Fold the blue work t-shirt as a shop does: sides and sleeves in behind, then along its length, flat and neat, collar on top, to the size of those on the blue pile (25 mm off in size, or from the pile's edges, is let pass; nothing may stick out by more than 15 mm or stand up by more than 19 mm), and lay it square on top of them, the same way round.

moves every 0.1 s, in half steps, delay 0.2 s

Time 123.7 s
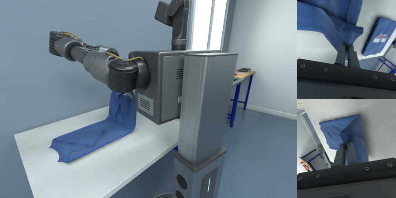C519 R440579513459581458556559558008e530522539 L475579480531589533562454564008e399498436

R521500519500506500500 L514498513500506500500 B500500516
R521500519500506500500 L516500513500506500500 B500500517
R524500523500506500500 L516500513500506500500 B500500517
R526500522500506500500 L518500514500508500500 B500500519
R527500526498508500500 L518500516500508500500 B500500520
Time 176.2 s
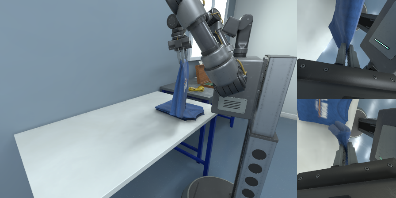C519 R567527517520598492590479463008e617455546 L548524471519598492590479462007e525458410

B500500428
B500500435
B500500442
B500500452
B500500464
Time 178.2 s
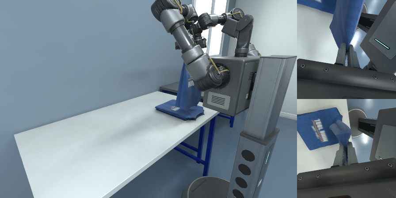C519 R593526534516598486573479435008e650455545 L560524497516598486573479435007e518458446

hold
hold
hold
hold
hold
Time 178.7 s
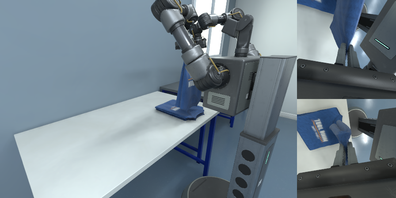C519 R593526534516598486573479435008e650455545 L560524497516598486573479435007e518458446

hold
hold
hold
hold
hold
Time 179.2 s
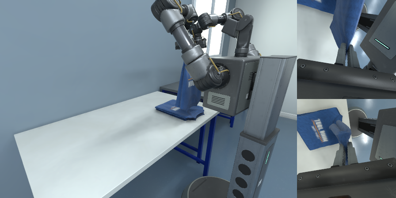C519 R593526534516598486573479435008e650455545 L560524497516598486573479435007e518458446

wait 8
R506500499 L506500499
R512500497498500499500 L512500497498502499500
R521500495497502497500 L519500495497502497500
R527500493497502497500 L527500493497502495500
R534500489497502495500 L535500491495502495500
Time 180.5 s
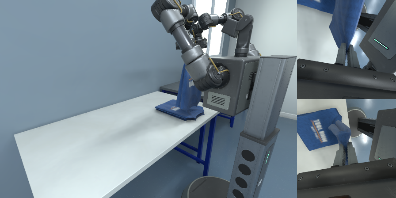C519 R595527533517597485573477435008e651455546 L562524496516598485573478435007e518459447

R540500488494502493500 L539500490494502493500
R542502487494502493500 L541502490494502493500
R542502487494502493500 L541504490494502493500
R540504488494502493500 L539504490494502493500
R538504488492502494500 L536504489494502491500
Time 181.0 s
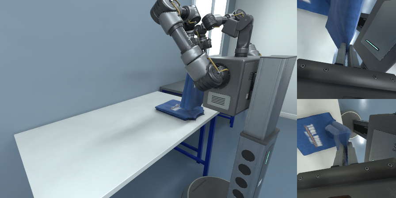C519 R604527531521596481571472435008e656456549 L571524494520596481571472435007e517460451

R536506489492502494500 L534506489494502493500
R534506489494502493500 L533510490494502493500
R534512489497502495500 L533514492495502495500
R534516489497502495500 L533518492495502495500
R534522489495502495500 L533524492497502495500
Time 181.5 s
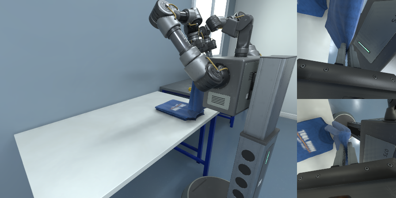C519 R614529528526594476568465435008e663459556 L581527491525594476568465436007e515465459

R534528489495500495500e522522532 L533528492497502495500
R531532490495500495500 L529532491495502495500
R529532491495502495500 L525532492495502495500
R522532490 L519534493497500495500
R516532492497502497500 L513532495497500495500
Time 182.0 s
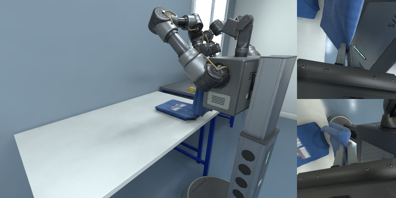C519 R622536525529592472566460436008e668465564 L588534489528592472566460436007e513472467

R513532493497500497500 L509532494
R509534496497500497500 L507534494
R507534496498500499500 L505534497500500498500
R507536496 L505536497
R505538497498500499500 L505536497498500499500e496520516
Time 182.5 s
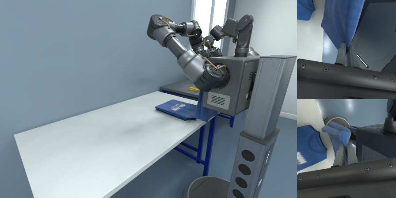C519 R625544524531590470564457437008e668470569 L591542488530591470565458437007e512477472

R505540497 L505538497e496518516
R503540497 L503538497499500496500e496522517
R503540497498500499500 L503538497
R501536498 L501536498
R502532500 L502530500
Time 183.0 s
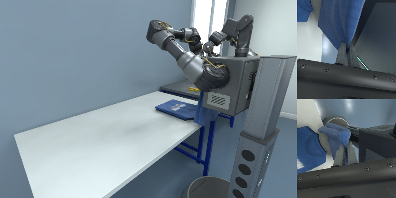C519 R627554523532590469564456437008e665476574 L592551487532590469564456437007e511482477

R502522500e493508504 L502522500498500499500
R502514500 L502514500
R500506498
R500502498
R500500500
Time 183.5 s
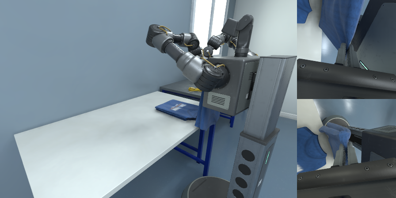C519 R627560523532589468564455438008e661480577 L592558487533589468564454438007e510487480

hold
hold
L500500498
R500500500500500498500
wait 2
B507500500
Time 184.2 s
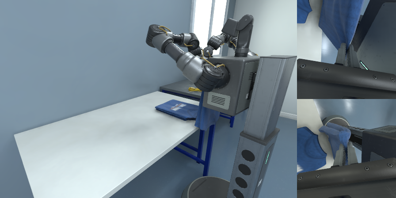C519 R627561523533589468564455438008e661480577 L592558487533589468564455438007e510487480

B521500500
R497500503 L497500505 B537500500
B547500500
B549500500
B542500500
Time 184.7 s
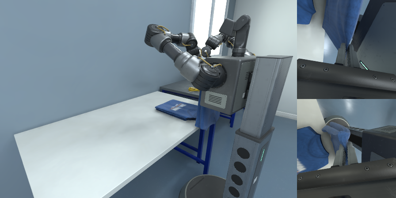C519 R623560528532589469564455438008e656480583 L588557492532589469564455438007e505487487

B529500500
hold
hold
hold
hold
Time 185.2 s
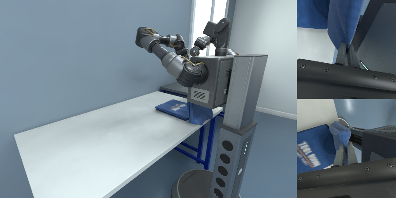C519 R611561544533589468564454438008e645480598 L576558509533589468564454438007e494487501

hold
hold
hold
hold
hold
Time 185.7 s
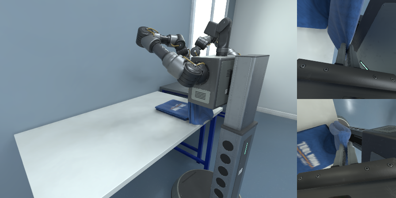C519 R611561544533589468564454438008e645480598 L576558509533589468564454438007e494487501

hold
hold
hold
hold
hold
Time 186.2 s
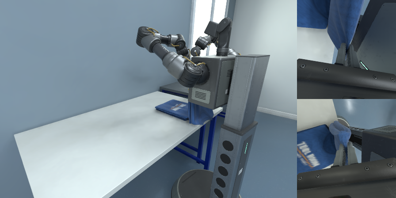C519 R611561544533589468564454438008e645480597 L577558508533589468564454438007e494487501

hold
hold
R495500503 L495502505
R492502508 L492502508
R485504514 L483504515
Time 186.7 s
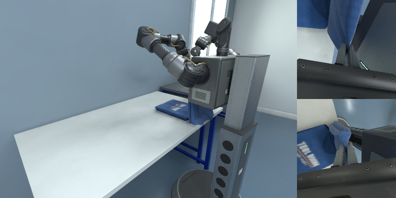C519 R611561544533589468564454438008e645480597 L577558508533589468564455438007e494487501

R479506522 L476506520
R472510528 L470510528
R468512531 L467510533
R467514533 L465514533
R467514533 L467514533
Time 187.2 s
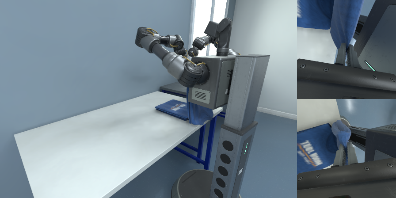C519 R607562548533589468564454438008e642481598 L572559513533589468564454438007e493488500

R468516531 L467516531
R468516531 L467516531
R468518531 L467518531
R470518530e474502494 L468520531
R470520528 L468522531
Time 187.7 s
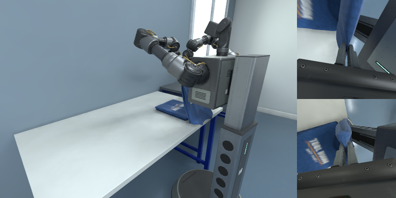C519 R599566556533589468564454438008e636483598 L564563521533589468564454438007e491490500

R472522528 L470524528
R472526528 L472526528
R474528527 L472528528
R473530525 L472530528
R473530525 L473532525
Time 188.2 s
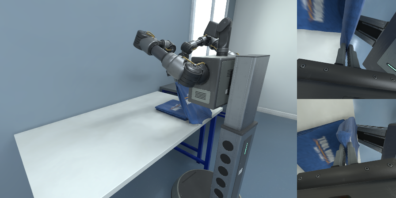C519 R590572564533589468564454438008e627486597 L555570529533589468564454438007e491493503

R473532525 L473532525
R475532525 L473534525
R475534523 L473536525e505510511
R475534523 L473536525
R475536523 L473534525
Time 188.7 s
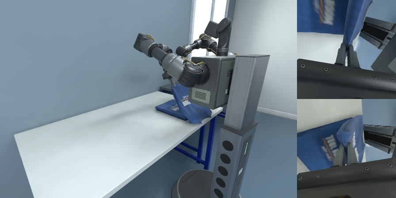C519 R584579570533589468564454438008e621491597 L549577535533589468564454438007e491496505

R475534525 L475534525
R475534525 L475534525
R477532524 L475536525
R477534522 L475536525
R477534522 L477536524
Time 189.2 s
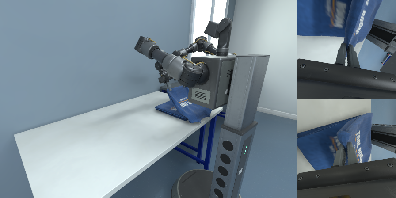C519 R577589576533589468564454438008e612498596 L541587542533589468564454438007e493501510

R477536522 L477534524
R477536522 L477536522
R477536522 L477538522
R479534522e475520490 L477538522
R482530519 L480532519
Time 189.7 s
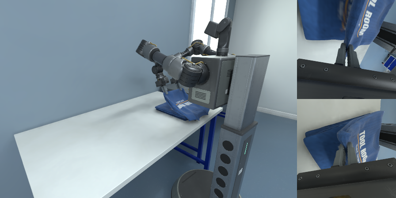C519 R572598582533589468564454438008e604505595 L535596548533589468564454438007e495507514

R485526516 L483526515
R488520511 L488520511
R491514506 L492514508
L497506505
hold
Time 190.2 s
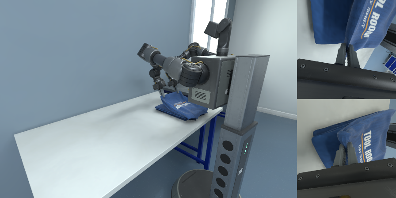C519 R567605586533589468564454438008e599510593 L531604553533589468564454438007e497512517

hold
hold
hold
hold
hold
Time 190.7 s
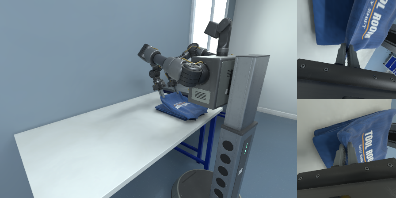C519 R567605586533589468564454438008e599510593 L531604553533589468564454438007e497512517

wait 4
R499502502 L498502500
R497504505 L497506503
R493510506 L493510506
R492512508498500499500 L492514510500500498500
R490518511497500497500 L489518513497500497500
R489520515 L487522514
R487522514497500497500 L487524514497500497500
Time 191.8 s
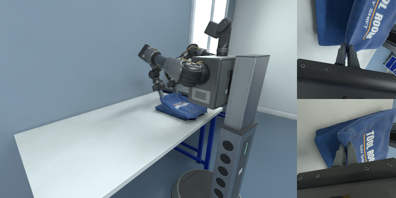C519 R566607588533589468564454438008e597512592 L530606554533589468564454438007e498513518

R487522514 L489522513
R488522511497500497500 L487524514498500499500
R489522513 L487524514498500499500
R489524513 L488526511
R487524514 L488526511
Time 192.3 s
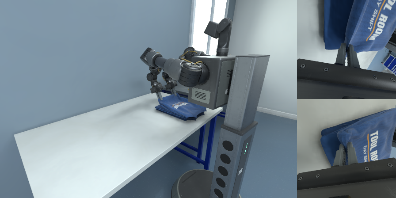C519 R563613591536587465562450440008e589520587 L526612558535587466562451439007e503520523

R488520511e480540486 L490522511
R492516508e483542490 L492518508
R495514503e487534491 L493514506
R497510503e490522492 L495510505
Re494512493
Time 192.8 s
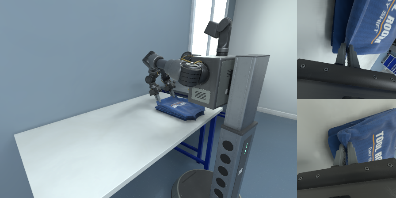C519 R560618594536587465562450440008e585529584 L524618560536587465562450440007e505525526

hold
hold
hold
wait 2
R498500500e495510497
Re495512495
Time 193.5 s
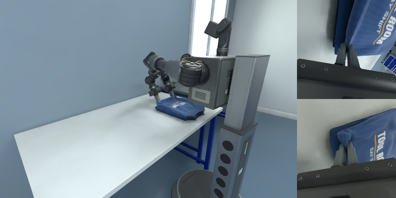C519 R560619594536587465562450439008e584531583 L523619561536587465562450440007e506525526

hold
R500500502
hold
hold
R500502500502500501508 L500502500502500501509
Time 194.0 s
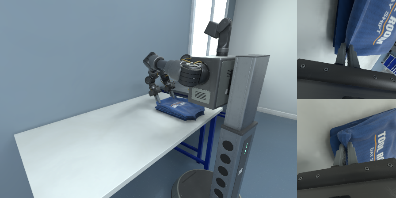C519 R560619594536587465562450439008e583532582 L523619561536587465562450440007e506525526

R499502502503500503520 L500502500503500503521
R497502505505500505500e517484518 L499502502505500505500
R495502505506500507528e521478519 L497500505506500507518
R495498505508500508500 L493498506508500508500
R494496508509500510506 L493496506511500510506
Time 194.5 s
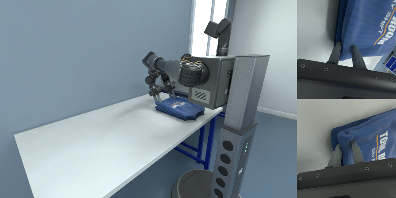C519 R559619595533589468564454438040e586530586 L523619561533589468564454438040e504524525

R490492509511500512500 L492492508511500510500
R488488509511500512500 L490488511511500510500
R488482511511500510500 L488482511511500510500
R489478513509500510500 L488478511511500510500
R488470511509500510500 L488472511509500510500
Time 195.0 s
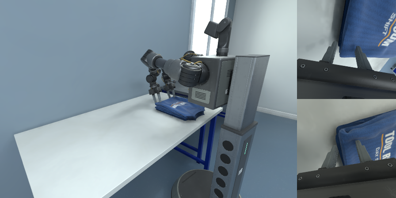C519 R557618597526593475567464435046e592525591 L521618564526593475567464435046e502521523

R490466509508500508500 L490466511506500509500
R494462508506500507500 L492460508506500507500
R495460505503500503503 L495460505
R499464504502500501500 L498466500502500501500
R500472500500500500504 L501474498500500500506
